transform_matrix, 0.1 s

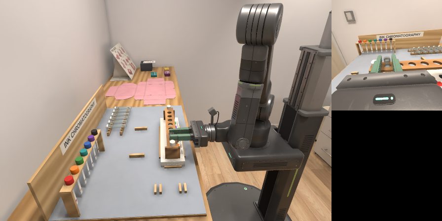R 444 161 120, 100 0 0, 0 -100 1, 28. Base. Camera 479 782 539, -2 -89 -46, -100 3 -3
matrix: -0.002 0.004 1.000 0.444 0.013 -1.000 0.004 0.161 1.000 0.013 0.002 0.120; gripper: 0.028
base: 0.000 0.000 0.000

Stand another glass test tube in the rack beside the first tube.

matrix: -0.002 0.003 1.000 0.445 0.013 -1.000 0.003 0.161 1.000 0.013 0.002 0.126; gripper: 0.033
